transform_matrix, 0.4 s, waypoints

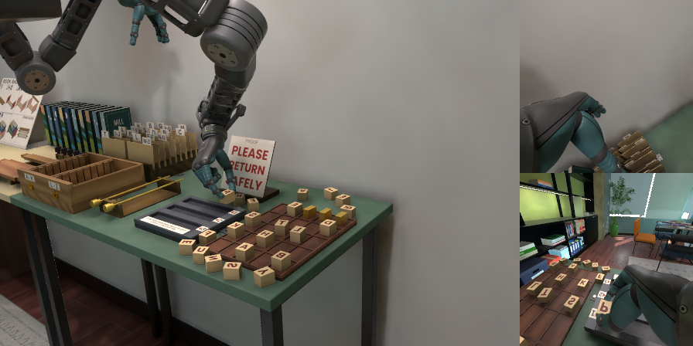R 306 -288 870, 1 -51 -86, -100 -1 -1, 13, tips 15 28 124, 15 67 125, 6 45 63, -10 42 56. L 458 116 1211, 0 0 -100, -100 0 0, 96, tips 15 12 123, 21 -106 124, 4 -106 125, -13 -107 122. Camera -414 -1000 1235, 73 61 -31, 63 -78 -6
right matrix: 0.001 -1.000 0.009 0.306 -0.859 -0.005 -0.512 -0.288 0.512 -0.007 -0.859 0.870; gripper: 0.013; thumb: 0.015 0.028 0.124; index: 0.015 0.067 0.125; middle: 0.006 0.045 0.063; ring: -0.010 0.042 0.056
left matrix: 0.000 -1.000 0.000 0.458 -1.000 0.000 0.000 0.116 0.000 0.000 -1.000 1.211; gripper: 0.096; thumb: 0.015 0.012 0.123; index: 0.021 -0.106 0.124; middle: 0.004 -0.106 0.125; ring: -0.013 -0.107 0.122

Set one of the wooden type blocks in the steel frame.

right matrix: 0.019 -1.000 -0.021 0.302 -0.866 -0.006 -0.500 -0.285 0.500 0.027 -0.866 0.860; gripper: 0.000; thumb: 0.016 0.038 0.121; index: 0.016 0.056 0.122
left matrix: 0.001 -1.000 0.000 0.457 -1.000 -0.001 0.001 0.116 -0.001 0.000 -1.000 1.211
